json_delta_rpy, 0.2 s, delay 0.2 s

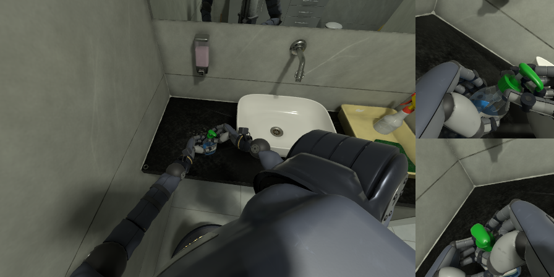R 430 -304 889, 56 69 -47, 78 -63 0, 11, tips 12 31 123, 14 69 126, 7 45 63, -10 43 56, -22 42 51. L 436 -301 833, -20 -91 -37, -97 22 -1, 38, tips 15 -19 124, 20 -71 126, 4 -72 126, -12 -72 121, -28 -65 109. Camera 107 -43 1465, 46 -35 -82, -61 -79 0

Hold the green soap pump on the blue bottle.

{"right": {"position": {"x": -0.3, "y": -1.0, "z": -0.1}, "rotation": {"roll": -0.3, "pitch": 0.2, "yaw": 0.8}, "grip": 0.18, "thumb": {"thumb_x": -0.3, "thumb_y": -3.8, "thumb_z": -0.1}, "index": {"index_x": 0.0, "index_y": 3.7, "index_z": 0.3}}, "left": {"grip": 0.24}}
